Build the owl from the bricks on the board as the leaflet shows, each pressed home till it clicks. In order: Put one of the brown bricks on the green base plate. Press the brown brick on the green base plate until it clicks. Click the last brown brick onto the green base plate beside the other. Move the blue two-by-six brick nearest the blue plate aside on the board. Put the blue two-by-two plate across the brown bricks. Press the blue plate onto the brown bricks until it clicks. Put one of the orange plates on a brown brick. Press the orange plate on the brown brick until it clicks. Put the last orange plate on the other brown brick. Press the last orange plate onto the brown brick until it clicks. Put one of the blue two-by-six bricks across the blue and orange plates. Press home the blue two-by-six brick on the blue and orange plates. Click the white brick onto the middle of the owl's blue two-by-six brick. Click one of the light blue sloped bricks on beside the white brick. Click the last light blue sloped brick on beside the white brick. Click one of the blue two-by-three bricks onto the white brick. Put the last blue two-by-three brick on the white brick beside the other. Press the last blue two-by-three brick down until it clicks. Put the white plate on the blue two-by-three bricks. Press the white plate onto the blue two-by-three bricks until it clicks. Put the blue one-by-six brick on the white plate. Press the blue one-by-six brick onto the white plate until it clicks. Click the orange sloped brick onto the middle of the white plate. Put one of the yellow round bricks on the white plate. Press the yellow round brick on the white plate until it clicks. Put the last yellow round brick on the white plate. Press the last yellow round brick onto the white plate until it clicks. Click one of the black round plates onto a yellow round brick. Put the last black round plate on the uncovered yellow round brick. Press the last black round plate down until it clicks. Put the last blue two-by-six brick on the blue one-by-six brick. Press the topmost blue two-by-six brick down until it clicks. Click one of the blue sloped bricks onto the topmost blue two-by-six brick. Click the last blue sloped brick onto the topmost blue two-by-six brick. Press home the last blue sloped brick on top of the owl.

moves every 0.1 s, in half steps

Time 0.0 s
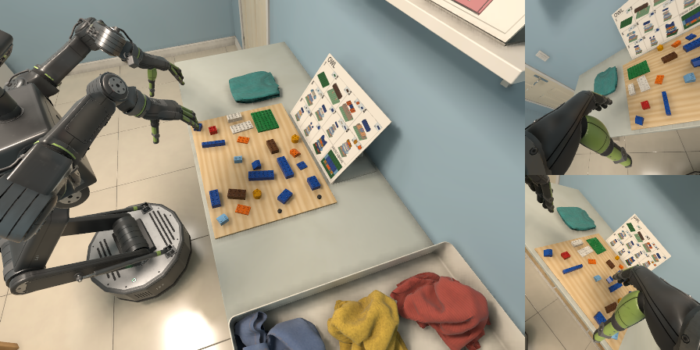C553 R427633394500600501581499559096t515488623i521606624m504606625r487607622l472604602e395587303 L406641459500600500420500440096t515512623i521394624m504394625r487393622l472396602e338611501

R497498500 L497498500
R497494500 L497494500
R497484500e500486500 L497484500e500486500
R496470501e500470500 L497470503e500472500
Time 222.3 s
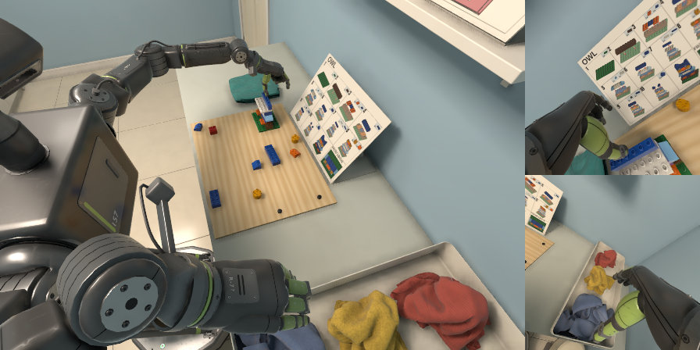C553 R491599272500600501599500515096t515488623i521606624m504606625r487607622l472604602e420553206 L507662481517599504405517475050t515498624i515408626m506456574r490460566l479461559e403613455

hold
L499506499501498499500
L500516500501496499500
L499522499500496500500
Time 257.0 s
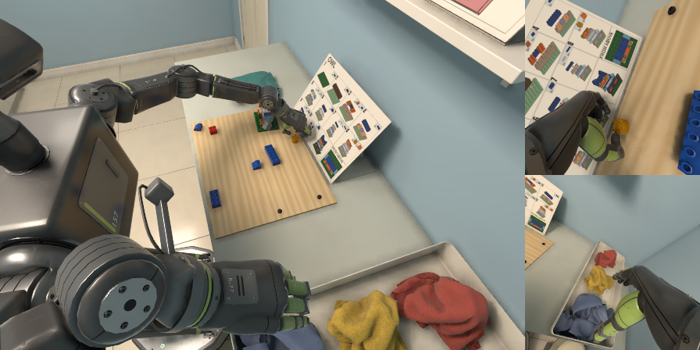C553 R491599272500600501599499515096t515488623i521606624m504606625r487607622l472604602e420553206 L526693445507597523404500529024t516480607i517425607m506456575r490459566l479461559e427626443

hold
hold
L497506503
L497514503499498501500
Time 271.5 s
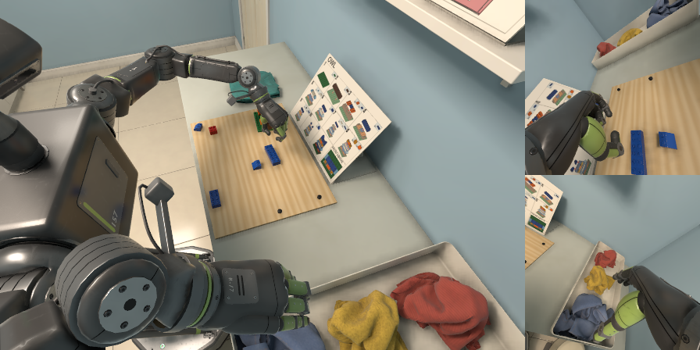C553 R491599272500600501599499515096t515488623i521606624m504606625r487607622l472604602e420553206 L503668414507599493429510570016t517476606i518433608m506456574r490460566l479461560e412615453

L505524393504494504500t500499500i500502500e538514485
L505526393504494504500t500497499i500505498m500500498r500500498l500500499e547516480
L504530394503494503500t500499500i500501500m500501500r500500499l501500500
L503532397503494503500i500498500m500500501r500500501
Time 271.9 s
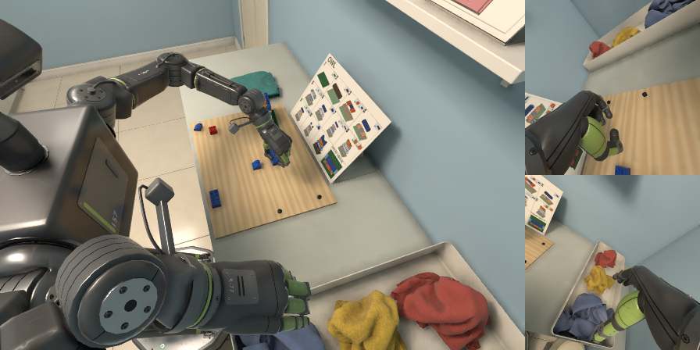C553 R491599272500600501599500515096t515488623i521606624m504606625r487607622l472604602e420553206 L504675391505600496426506567011t517473606i518436607m506457573r490460565l479461559e421619448

L503536400503494506500r500500501l500500501
L505542404503494506500
L503546411503494503500
L503546431504494501500
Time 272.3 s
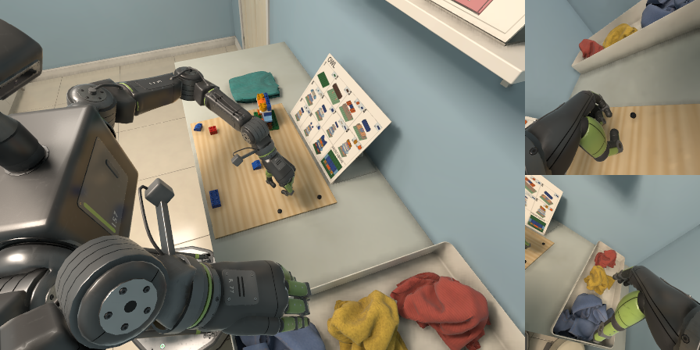C553 R491599272500600501599500515096t515488623i521606624m504606625r487607622l472604602e420553206 L505684369501600499423501564013t517473606i518433607m506456575r490460566l478461560e433627439

L500544450501494501500
L499538473501496501500
L499530487
L499514496
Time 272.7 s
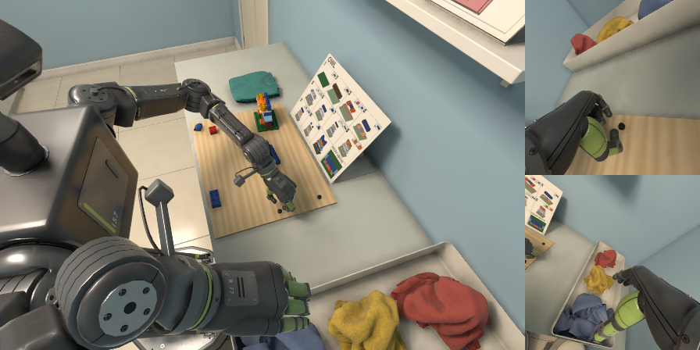C553 R491599272500600501599499515096t515488623i521606624m504606625r487607622l472604602e420553206 L506693362499600501422499562013t517473606i518433607m506456575r490460566l478461560e437633433

hold
L499498501
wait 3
L497498503
L499498504
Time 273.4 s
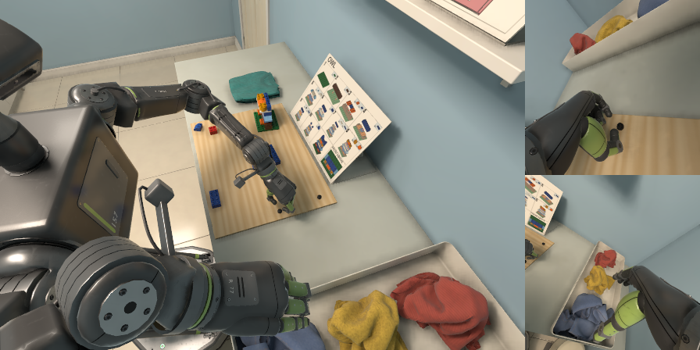C553 R491599272500600501599500515096t515488623i521606624m504606625r487607622l472604602e420553206 L506694362500600500422499562013t517473606i518433607m506456575r490460566l478461560e437633433

hold
hold
hold
L499510499
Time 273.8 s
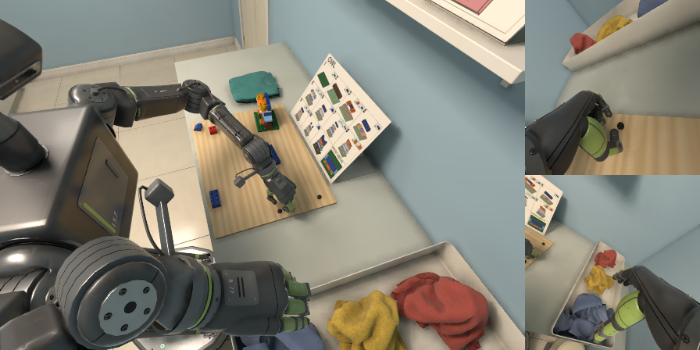C553 R491599272500600501599500515096t515488623i521606624m504606625r487607622l472604602e420553206 L506694362500600500422500562013t517473606i518433607m506456575r490460566l478461560e437633433

L500524497
L500528497e503508492
L499526499e503506494
L497520500
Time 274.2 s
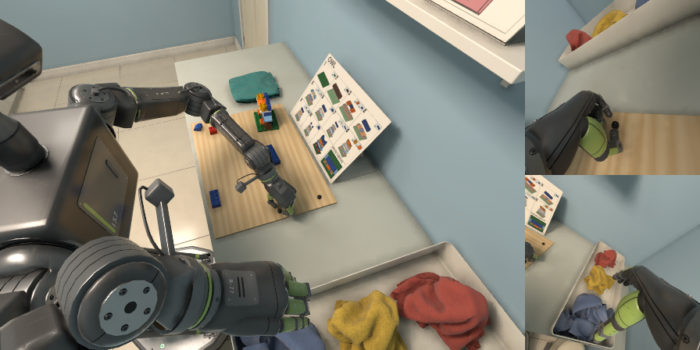C553 R491599272500600501599500515096t515488623i521606624m504606625r487607622l472604602e420553206 L506699362500600500422499562013t517473606i518433607m506456575r490460566l478461560e437635431

L497514500
hold
hold
hold
Lt501495500i500504500
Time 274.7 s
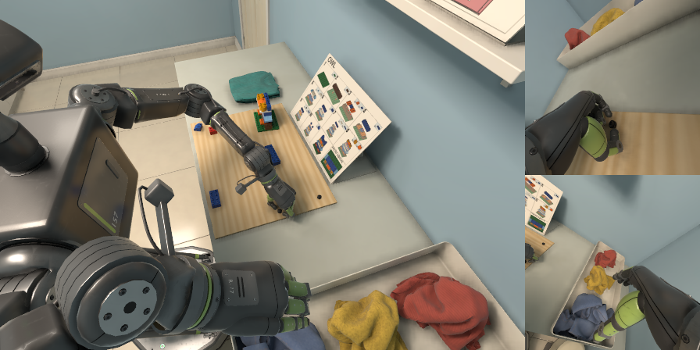C553 R491599272500600501599499515096t515488623i521606624m504606625r487607622l472604602e420553206 L506701362500600500422499562013t517473606i518433607m506456575r490460566l478461560e437636431

hold
Li500504500
Lt500498500i500505500
hold
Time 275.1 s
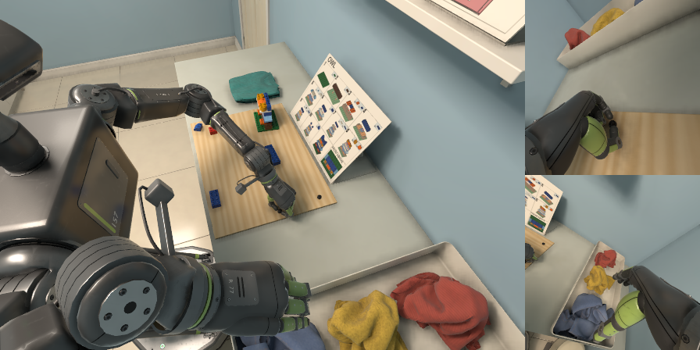C553 R491599272500600501599500515096t515488623i521606624m504606625r487607622l472604602e420553206 L506701362500600500422499562005t518468606i518439608m506456575r490460566l478461560e437636431

Lt500499500i501505500
Lt500498500i501505500
Lt500501500i500501500
Lt500499498i500502498m500500499r500500499l501500499
Lt500497497i500503497m500500497r500500497l501500497
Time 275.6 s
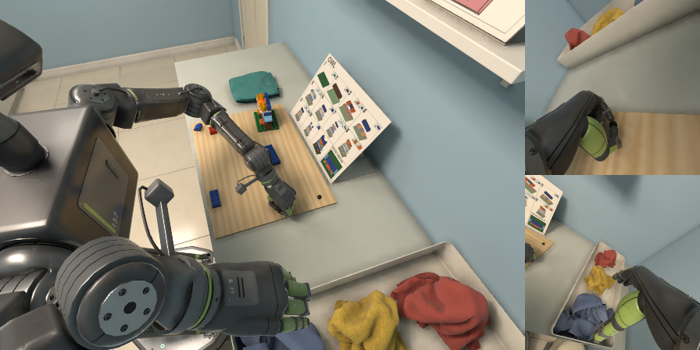C553 R491599272500600501599500515096t515488623i521606624m504606625r487607622l472604602e420553206 L506701362500600500422499562004t517468606i518442608m506456574r490460566l479461560e437636431

hold
Lt501496498i501505498m500500497r500500497l501500497
L499490501t500497499m500500497r500500497l501500497
L497474503m500500497r500500497
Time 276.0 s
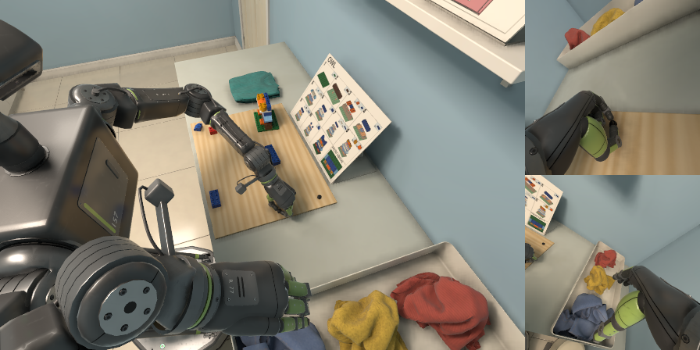C553 R491599272500600501599500515096t515488623i521606624m504606625r487607622l472604602e420553206 L506701362500600501422499562003t518467606i518441608m506456570r490460562l479461556e437635431

L497454514m500500497r500500497l500500498
L494442534
L490438559t500496498m500500497r500499498l500499498
L487442582
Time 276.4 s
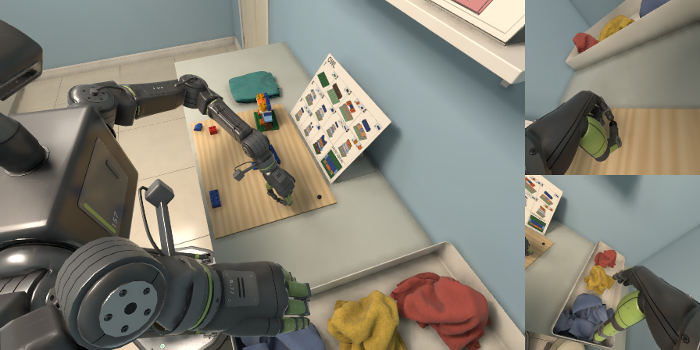C553 R491599272500600501599500515096t515488623i521606624m504606625r487607622l472604602e420553206 L505690369500600501422500562003t518467607i518441608m507456567r490460559l479461553e434629437

L485448594m500500497r500499498
L484456602500498500500
L482460603m500499498r499499499l500499499
L484464604
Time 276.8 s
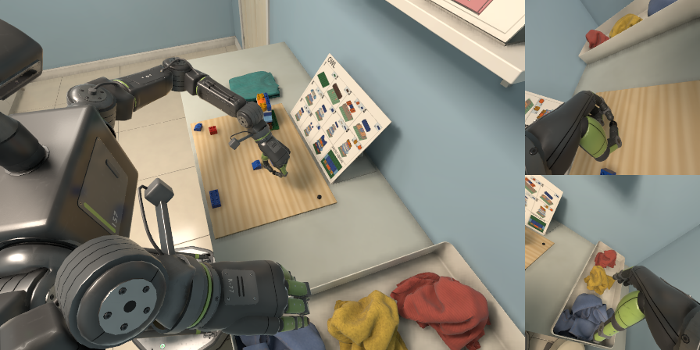C553 R491599272500600501599500515096t515488623i521606624m504606625r487607622l472604602e420553206 L502680391500600500421500561004t518467607i518441608m507456564r490459557l479460552e422620448

L485468606500498500500e447466529
L485472606r500498499l500499500e451464524
L484474604e454472519
L484476604500498500500
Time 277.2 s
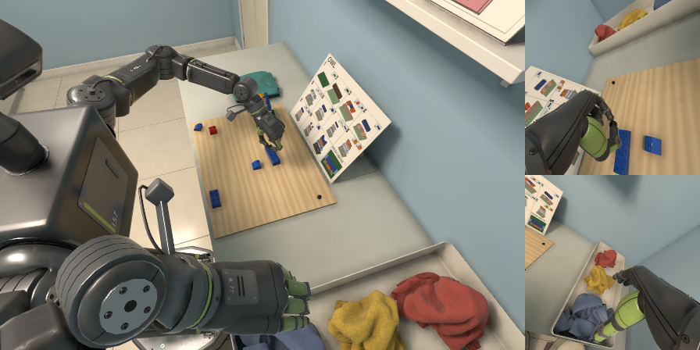C553 R491599272500600501599500515096t515488623i521606624m504606625r487607622l472604602e420553206 L499673414500600500420500560004t518467607i518441608m507455563r490457556l478458552e410613453

L484478607
L484480607
L482482606501498501500
L484484607
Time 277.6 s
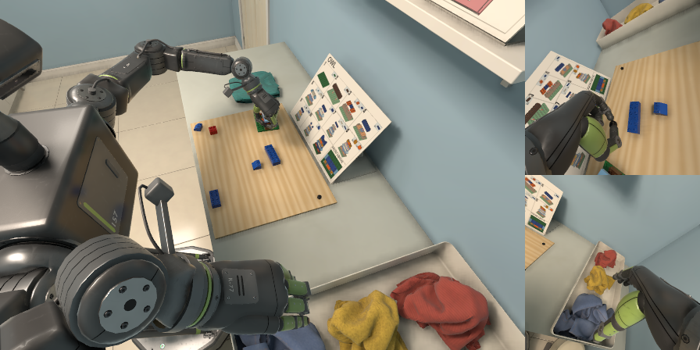C553 R491599272500600501599500515096t515488623i521606624m504606625r487607622l472604602e420553206 L495669438500600500419500559004t518467607i518441608m507455563r490457556l478458552e403611455

L485486606500498500500
L484490602
L485494592
L487498576
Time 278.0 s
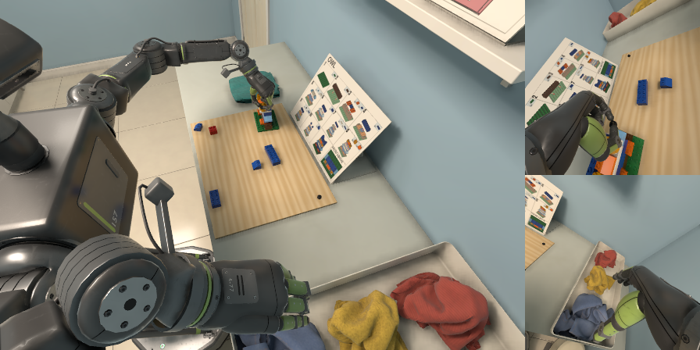C553 R491599272500600501599499515096t515488623i521606624m504606625r487607622l472604602e420553206 L492667461500600499419500558004t518467607i518441608m507455563r490457556l478458552e404611455

L490504556
L494508537
L495508518
hold
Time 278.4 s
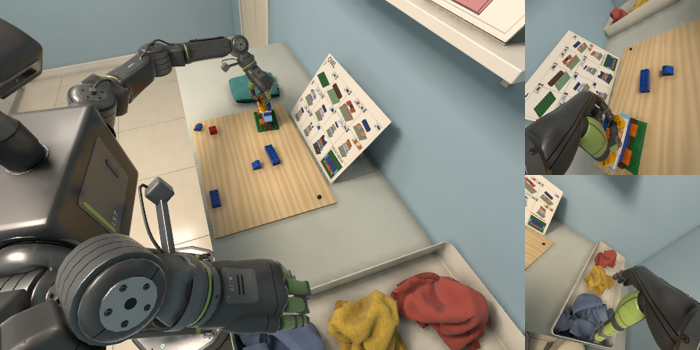C553 R491599272500600501599499515096t515488623i521606624m504606625r487607622l472604602e420553206 L490669470500600500419500558004t518467607i518441608m507455563r490457556l478458552e407612454

hold
L499496499
hold
L500496497500498500500
Le499490501
